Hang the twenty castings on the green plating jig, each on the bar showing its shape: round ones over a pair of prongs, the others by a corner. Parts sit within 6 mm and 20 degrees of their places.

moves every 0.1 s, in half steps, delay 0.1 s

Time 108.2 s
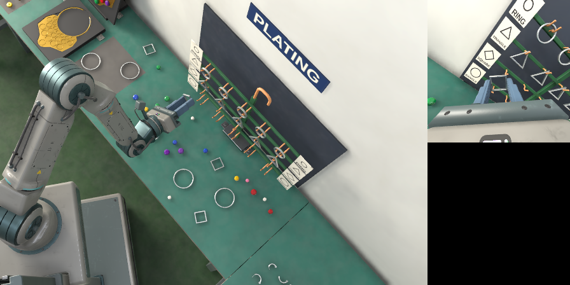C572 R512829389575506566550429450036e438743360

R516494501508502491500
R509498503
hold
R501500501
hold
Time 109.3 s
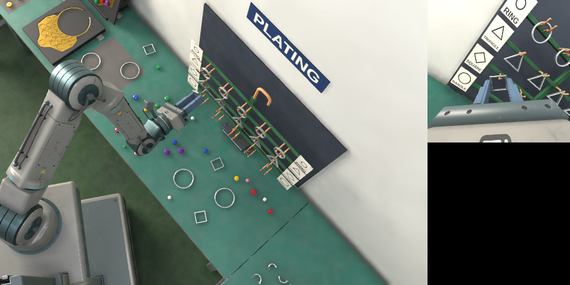C572 R520828393575499566546429447036e441748361

R511520511
R507516504
R501512501
hold
hold
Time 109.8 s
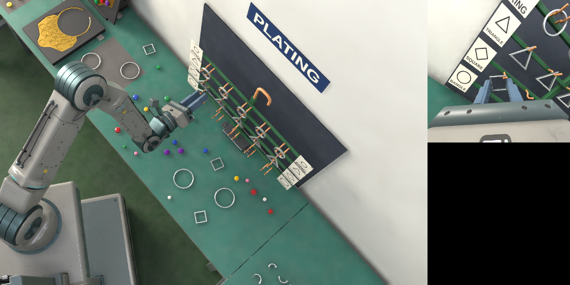C572 R522832395575499566546429447036e442752363

hold
R500500500499500501514
hold
hold
hold
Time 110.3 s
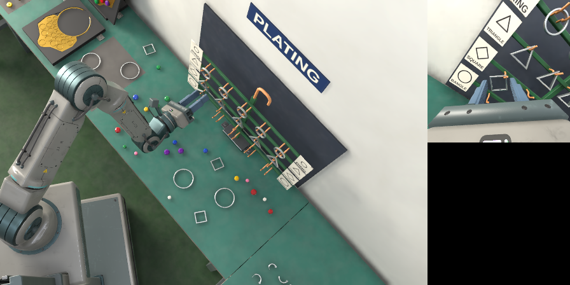C572 R522832395575500566547429447050e442751362

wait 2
R489500489
R476500479
R469498478500500508500
R467500482497498520500
R467500488496498527500
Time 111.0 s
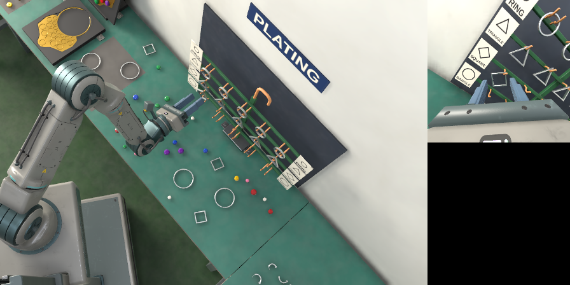C572 R516832391575505566551432448050e440747361

R465500493496500533500
R462502499495500537500
R459504505495502540500
R461508514495502540500
R459510524493504541500
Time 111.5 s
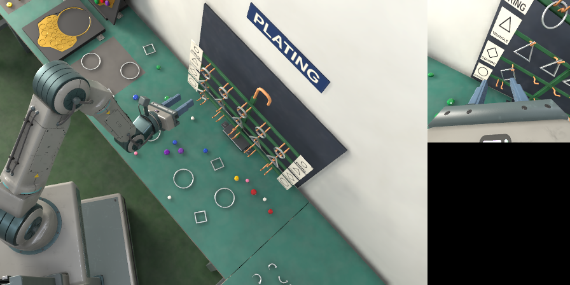C572 R506833392569531565570450449050e434732352

R459512533493504541500
R462514541493506541500
R467520551492508540500
R471522561492510540500
R474524570492512537500
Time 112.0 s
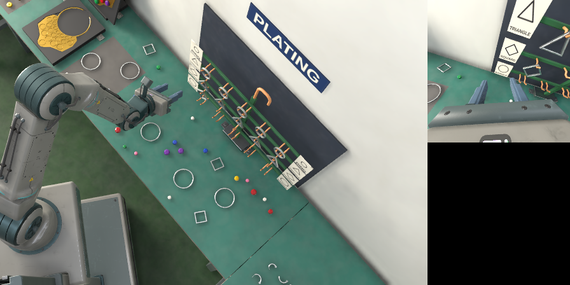C572 R497837404557558559581475446050e429725347

R475528577490514535500
R474532584489516537500
R472532588488518535500
R471532589489520531500
R465536589490524530500
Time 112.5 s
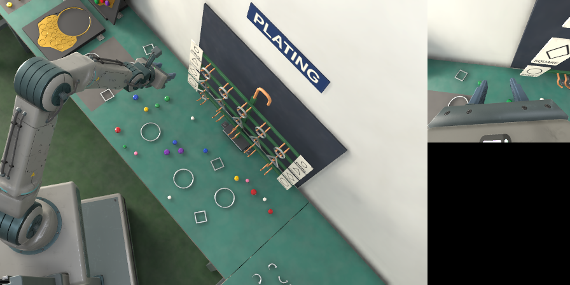C572 R490845426543578545576495436050e426733356

R463536587490526527500
R463536584489528526500
R461534577487530521500
R461534571489532517500
R465532561489530514500
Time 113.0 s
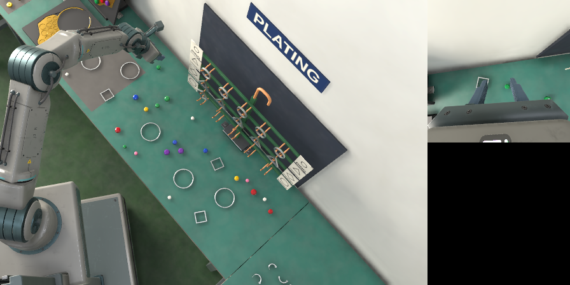C572 R480854447534590527557503418050e413753374

R471530550490528513500
R482526536492524509500
R489522523493518504500
R496516510
R500510503
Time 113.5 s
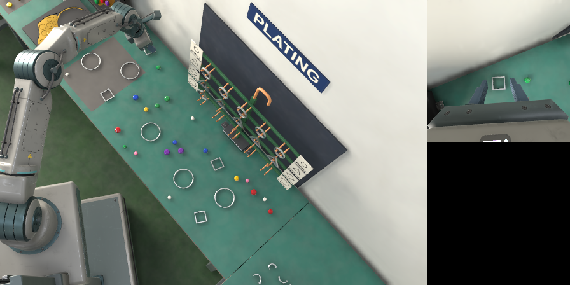C572 R476860455532594514541500409050e411770381

hold
hold
hold
R500514500
R500530500
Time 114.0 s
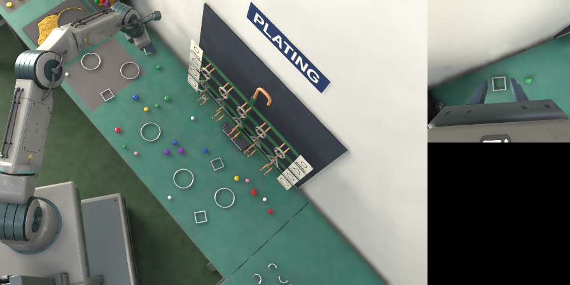C572 R476861455532594514541500409050e412770381

R500538500
R500534500
R500526500
R500514500
hold
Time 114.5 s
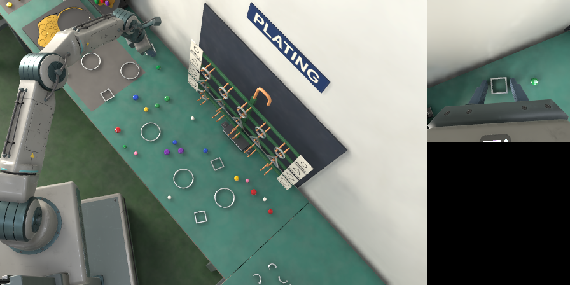C572 R476869456532594514541500409050e412775382

hold
R500500500500502500475
hold
hold
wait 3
R500488500
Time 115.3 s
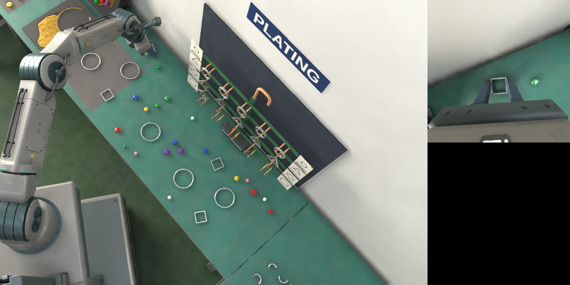C572 R476869456532594514540500408036e412775382

R501472496503500500500
R510460482514502494500
R517456463525506488500
R526460445532508484500
R535466430535510484500
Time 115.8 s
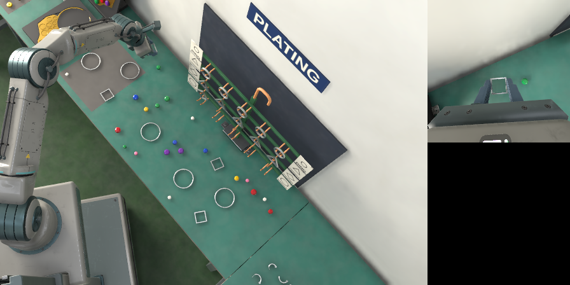C572 R479860449539588527538512408036e408760378

R543478416534512483500
R547486406532514481500
R547490401532514481500
R547490398532514481500
R544486395531514480500
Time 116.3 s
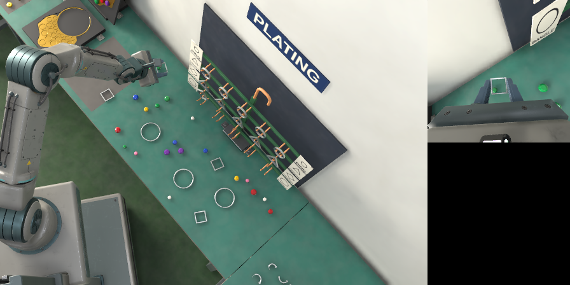C572 R490856425556569545530533411036e420743366

R542484395532514479500
R543478396534512480500
R546472396534512480500
R547464401532512479500
R549458405532512476500
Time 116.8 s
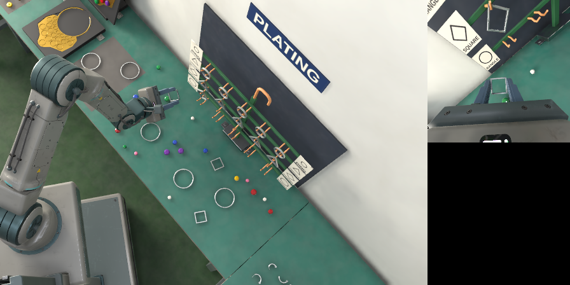C572 R502850397573543554528553420036e434741360

R557450413532512476500
R563444422531512474500
R564440432531512474500
R563440441529512473500
R562440454529514473500
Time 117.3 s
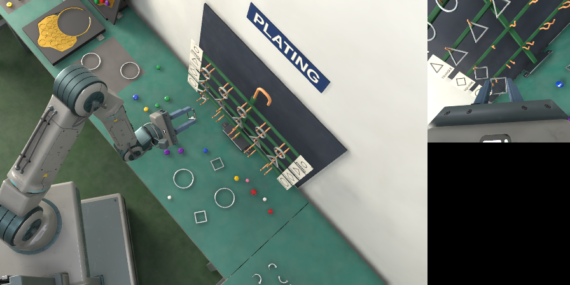C572 R517836377584510553534566433036e446745356

R556446466528512474500
R544460481522510477500
R532474493517508483500
R517486503510504490500
R510494504
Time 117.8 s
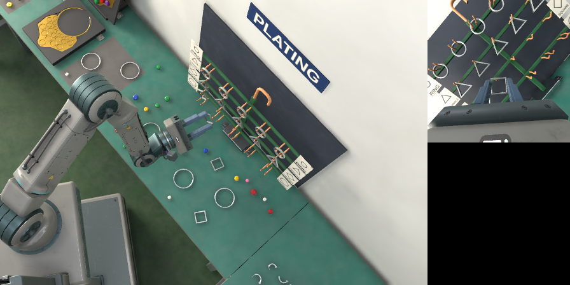C572 R527827373588486545541571442036e452751355

hold
hold
hold
R510498510
R521498521501502499500
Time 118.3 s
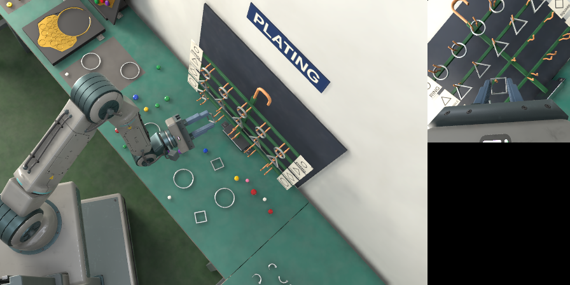C572 R528826374588486545541571442036e452751355

R527502524
R526508522
R520512517
R511518511
R504518504
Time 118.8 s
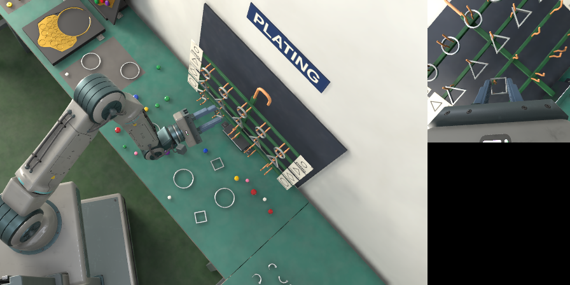C572 R534829379588485545541571442036e454755356

R501512501
hold
R500502500
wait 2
R499502499500500500514
hold
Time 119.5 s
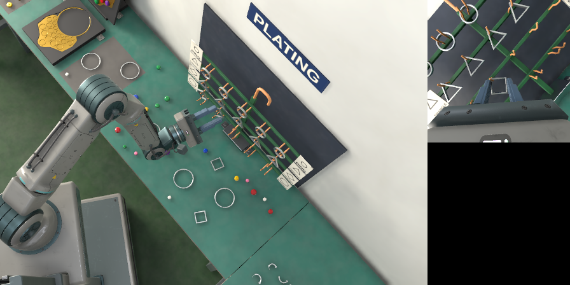C572 R534830379588485545541571443036e455756357

R500500500
hold
hold
hold
R486502492
R472504486499500501500
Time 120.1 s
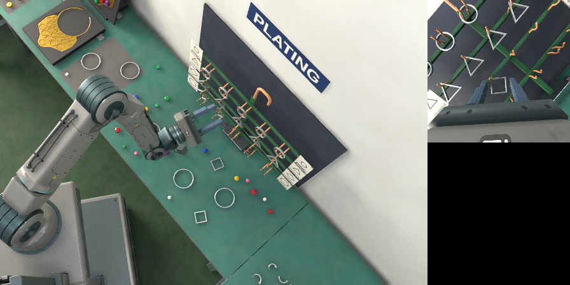C572 R534831378588485545541571442050e454756357

R462506488492498506500
R460508495485494510500
R456510499479492516500
R449514506475490520500
R444518517472488520500
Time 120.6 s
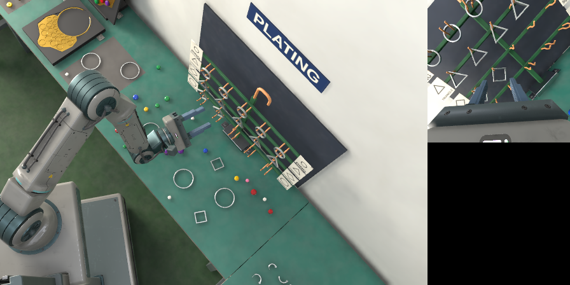C572 R522833377586501550537566435050e448748356

R439522527470484521500
R437526533469484523500
R434528536469484523500
R432530537470484521500
R432528537470484521500
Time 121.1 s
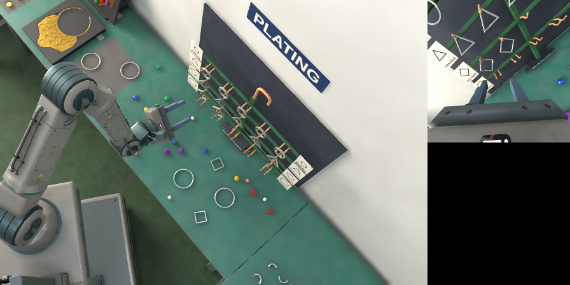C572 R506840386575532557535554424050e437737355

R432528535469484523500
R431526533469484523500
R431526530469484523500
R431526527469486523500
R431524525469486523500
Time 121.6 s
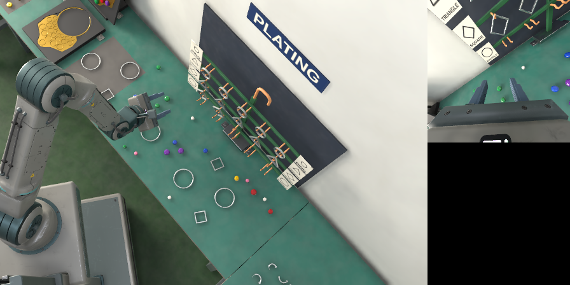C572 R488847394558561554537539416050e427728352

R428524522469486523500
R428522522469486523500
R428522522469484523500
R427520520469484523500
R425520519468486521500
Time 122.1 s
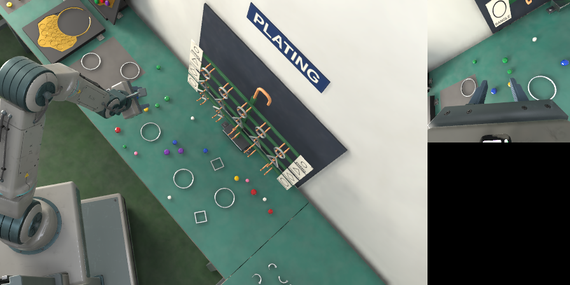C572 R469853400537584540542523412050e420725350

R422518522468486521500
R422518522469484523500
R427518518469484523500
R429518518469486523500
R434516516470486521500
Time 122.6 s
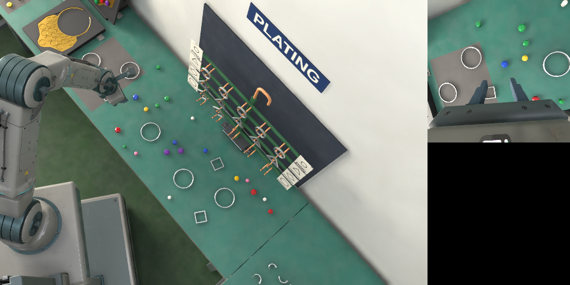C572 R449857405515597518551508414050e417727353

R442514513472486520500
R458516506476490519500
R473516504482492513500
R489512500490496507500
R497508500
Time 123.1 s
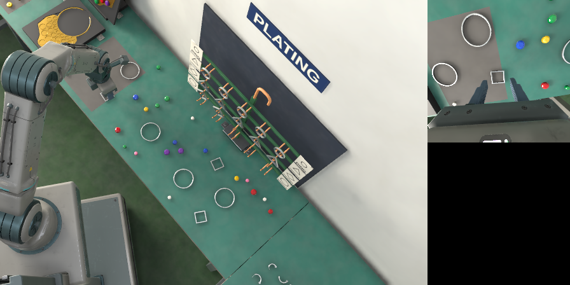C572 R440861408501600500558500418050e419733358

R500504500
hold
hold
hold
R500514500
R500530503
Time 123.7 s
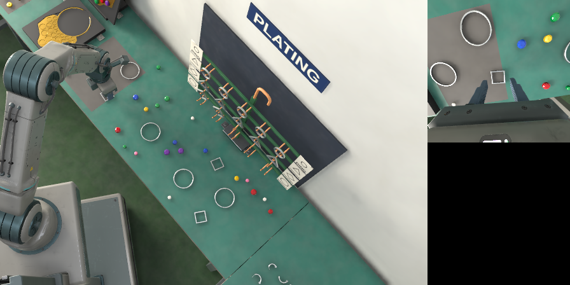C572 R440862408500600500558500418050e420733359

R500538503
R500536503
R500526500
R500514500
hold
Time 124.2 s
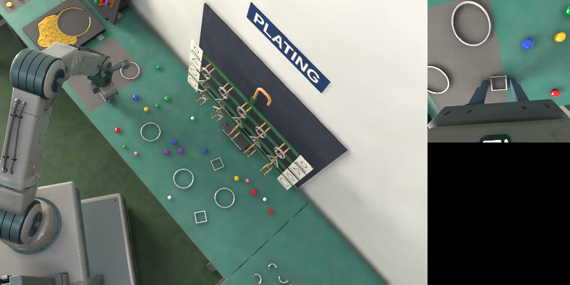C572 R440870408500600500558500418050e421739363

hold
R500500500500502500475
hold
R500500500500500500500
hold
hold
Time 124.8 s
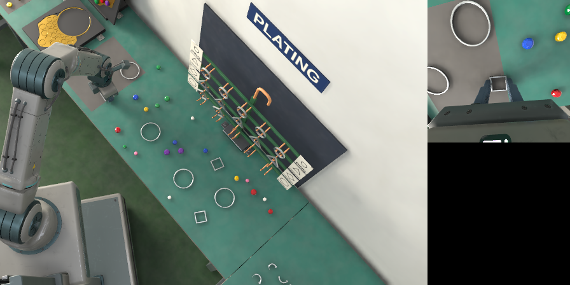C572 R440870408500600500557500418036e421739363

hold
R500486500
R501472499501500499500
R514462494511504494500
R531460488523508488500
R551464480531510486500
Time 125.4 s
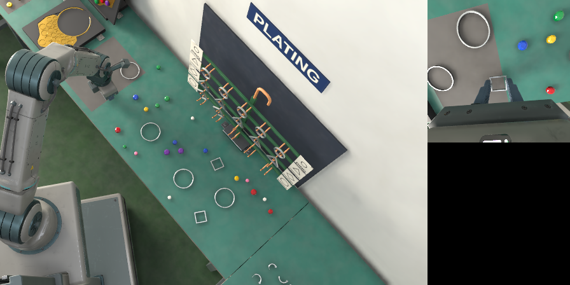C572 R443863407504600508555504417036e420732358

R566468475534512483500
R579476468534512480500
R587482462534514480500
R593484460532514481500
R597480458532514481500
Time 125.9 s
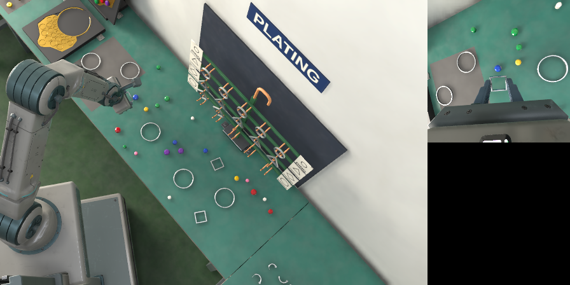C572 R463857398523591535547521414036e429725347

R597476458534514480500e560494458
R597472455534512480500e558498458
R597468455535512481500
R596464457534512483500
R596462457534512483500
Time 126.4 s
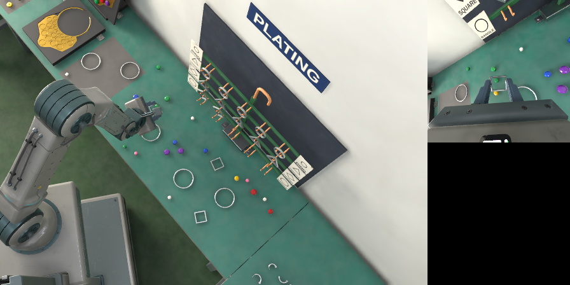C572 R489850387543571556543538418036e444725335

R594460455535512481500
R594460453535514481500
R593460451535514481500
R594460450535512481500
R594460450535512481500
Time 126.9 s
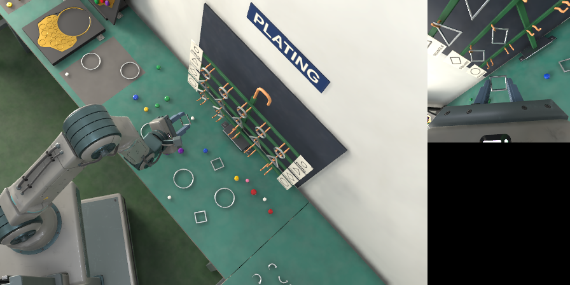C572 R513840374560543568542555428036e459729324

R591460447532514481500
R587462448534514480500
R580464453534512480500
R573468460534512483500
R556476474528512486500
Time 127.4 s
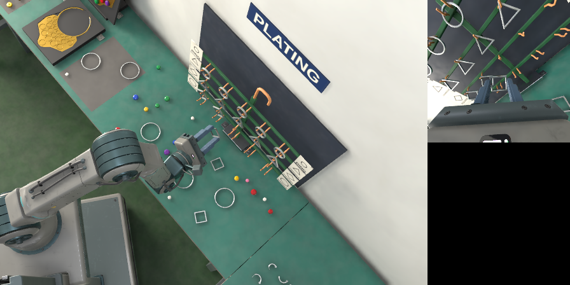C572 R535830361572511569545568442036e471739315

R539484488523508488500
R523492500513504493500
R511496503
hold
R500500503
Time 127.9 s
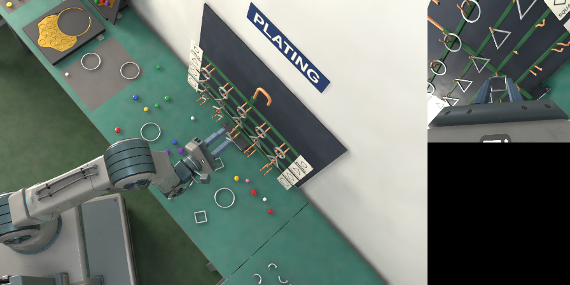C572 R541828360575500566547571447036e475743314

hold
hold
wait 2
R509498508
R519496518
R526500525
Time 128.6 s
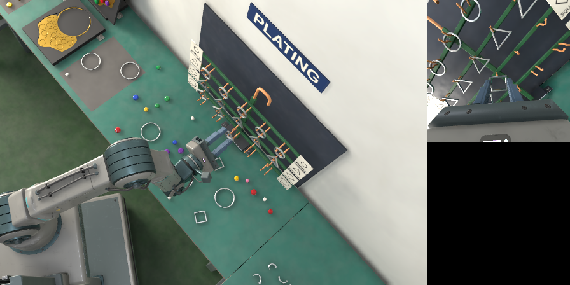C572 R543827362575500566547571447036e475743314

R524506524
R520514517
R513518510
R504516504
R501512501
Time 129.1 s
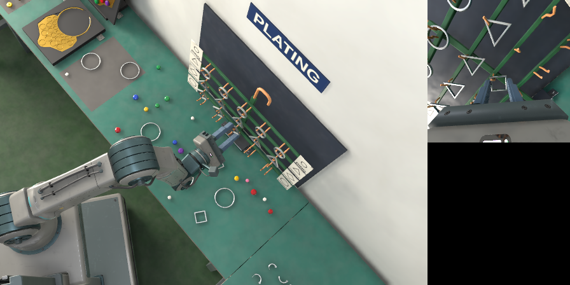C572 R547831366575500566547571447036e477748316

hold
hold
hold
R499502499500500500514
hold
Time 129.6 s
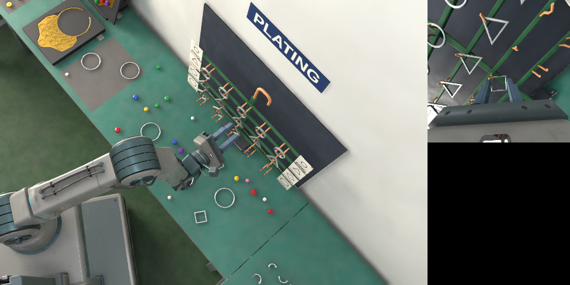C572 R547831366575500566547571447050e478748317

R500500500
hold
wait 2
R489500489
R477502478497500500500
R471510466486502503500
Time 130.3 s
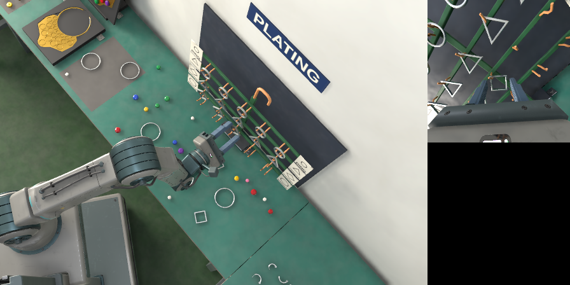C572 R546832364575500566547571447050e477748316

R474522463475506506500
R477538461466508509500
R483550458462506510500
R493558459462506510500
R502562460461506512500
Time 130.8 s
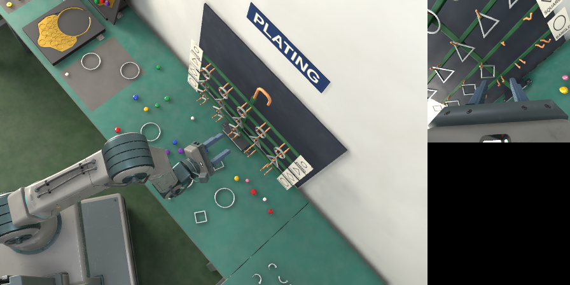C572 R540840354577522560540557428050e473743318

R508562469462504513500
R514556474462504516500
R518548479462502516500
R518538484463502517500
R515526490465500519500
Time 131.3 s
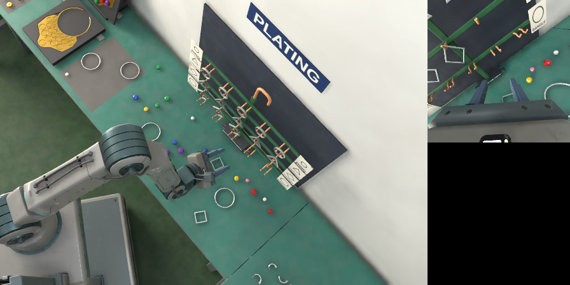C572 R543855347574550545531534411050e471742323

R513520496465498522500
R508514500466496523500
R503512500468494527500
R496508504469494529500
R490504504471492527500
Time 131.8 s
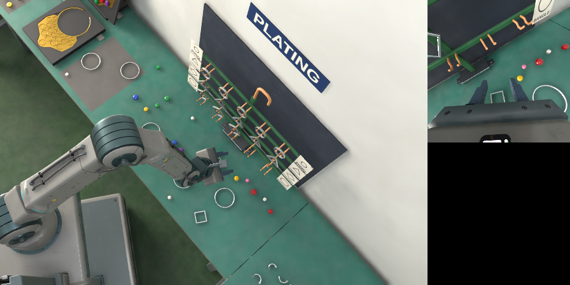C572 R545859346559575529530513405050e468738324

R483504506472490529500
R479500504473490530500
R476498504478488531500
R475500506482486530500
R479504502486488526500
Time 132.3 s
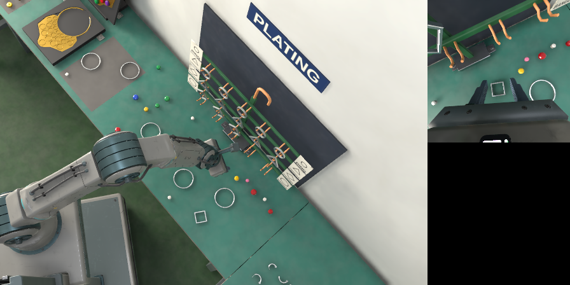C572 R540860348535593514537500407050e473738310

R484506502492490523500
R490508502494494514500
R499508499
hold
hold
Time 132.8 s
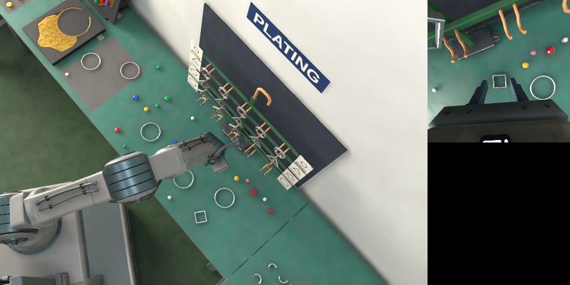C572 R538861348522597510542499409050e476741306

hold
R500514500
R501530499
R501538499501500501500
R500536500
